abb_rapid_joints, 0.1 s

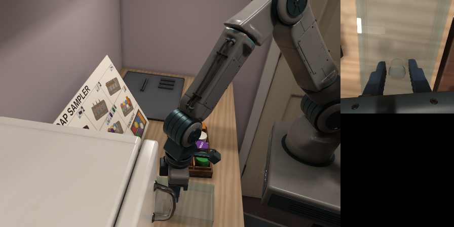R joints -25 34 24 111 -22 39 40, 408 327 905, 1 0 -100, -38 93 -1, 34. Torso joints 531. Camera 286 813 1521, 24 -78 -58, -94 -34 7
MoveAbsJ [-24.7,34.2,23.8,110.6,-21.8,39.2,39.7], vmax, fine, tool0;
g_MoveTo 33.8;
Set_torso [531.0];

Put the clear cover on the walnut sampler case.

g_MoveTo 16.4;
